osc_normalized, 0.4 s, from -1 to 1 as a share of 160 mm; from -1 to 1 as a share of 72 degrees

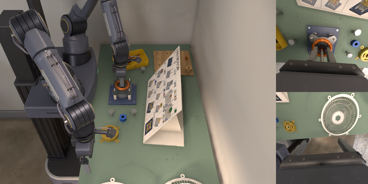R 231 -542 256, 0 0 -100, 0 -100 0, 110. L 315 -20 101, 0 0 -100, -1 -100 0, 30. Base. Camera 402 -1026 1086, 0 69 -73, 100 0 0

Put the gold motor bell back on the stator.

[0.000, 0.000, 0.000, 0.000, 0.000, 0.000, -1.00, -0.001, -0.006, 0.379, -0.005, -0.001, 0.000, -0.27, 0.000, 0.000, 0.000]
